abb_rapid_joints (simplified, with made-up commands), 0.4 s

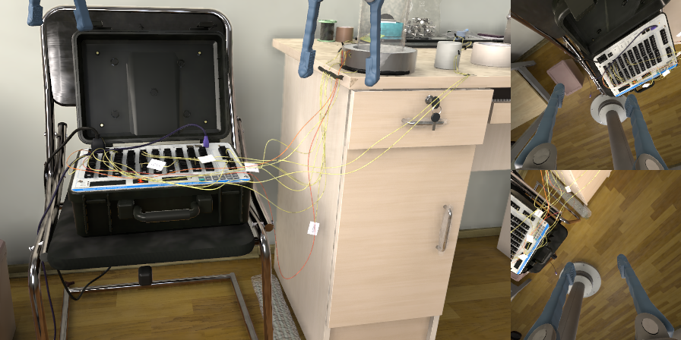R joints 45 44 -46 88 98 -118 72, 561 -336 808, 2 0 -100, -5 -100 -1, 87. L joints 54 29 -47 75 98 -126 71, 618 258 837, 0 0 -100, -7 -100 0, 124. Camera -181 -523 936, 86 37 -36, 40 -91 3
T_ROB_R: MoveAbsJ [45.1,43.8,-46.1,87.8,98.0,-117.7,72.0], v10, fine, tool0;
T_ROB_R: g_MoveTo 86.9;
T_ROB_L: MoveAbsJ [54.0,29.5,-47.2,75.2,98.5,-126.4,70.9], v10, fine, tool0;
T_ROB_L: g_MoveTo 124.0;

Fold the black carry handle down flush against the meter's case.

T_ROB_R: MoveAbsJ [33.2,42.2,-45.7,99.6,80.3,-102.0,63.5], v300, fine, tool0;
T_ROB_R: g_MoveTo 44.0;
